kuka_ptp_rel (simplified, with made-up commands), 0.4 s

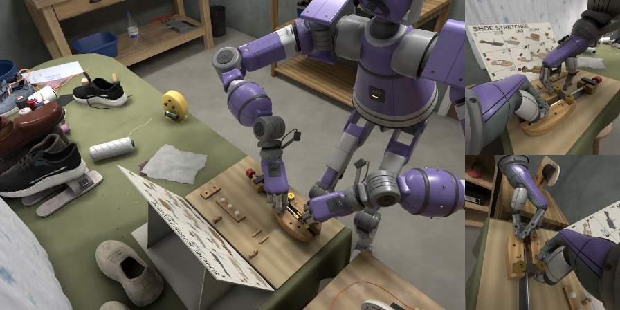R joints 100 46 -92 114 48 -47 34, 484 -52 801, 2 1 -100, 69 72 2, 27, tips 15 26 125, 24 67 126, 7 68 125, -10 41 60. L joints 56 45 -47 116 55 -45 30, 458 34 801, -11 -48 -87, -88 45 -14, 0, tips 15 -42 124, 22 -51 126, 4 -50 125, -11 -45 118. Torso joints 373. Base. Camera 1009 324 1595, -50 -53 -68, -67 74 -8

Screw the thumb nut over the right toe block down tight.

R: PTP_REL {A1 4.82, A2 -2.93, A3 -2.99, A4 -13.36, A5 43.76, A6 2.49, A7 -61.10}
R: GRIP(25.3)
R: SET_thumb({thumb_x -0.2, thumb_y 0.9, thumb_z 0.0})
R: SET_middle({middle_x 0.0, middle_y -1.5, middle_z 0.6})
R: SET_ring({ring_x 0.0, ring_y -1.0, ring_z 4.5})
L: PTP_REL {A1 -0.05, A2 -0.02, A3 -0.04, A4 -0.08, A5 -0.01, A6 0.07, A7 -0.05}
L: SET_thumb({thumb_x -0.9, thumb_y 0.9, thumb_z 0.0})
